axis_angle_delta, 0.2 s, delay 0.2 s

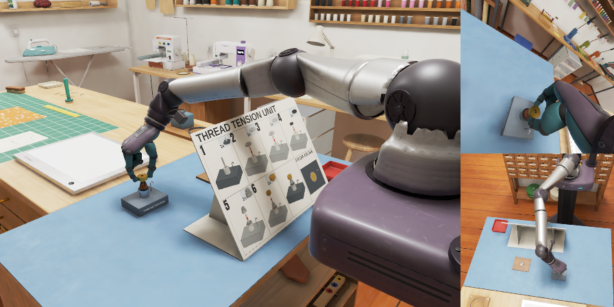R 725 3 96, 0 0 -100, 28 96 0, 16, tips 14 24 124, 15 65 125, 6 45 63, -10 42 56, -22 42 51. Base. Camera -49 540 546, 60 -70 -39, -76 -65 -1

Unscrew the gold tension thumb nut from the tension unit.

position: -0.1 -0.1 0.0; rotation: -0.01 0.00 -1.00 33.9; gripper: 2.2; thumb: 0.0 -0.3 0.0; index: 0.0 0.8 0.0; middle: 0.0 -0.2 0.9; ring: 0.0 -0.2 0.8; little: 0.1 -0.2 0.5
base: 0.0 0.0 0.0
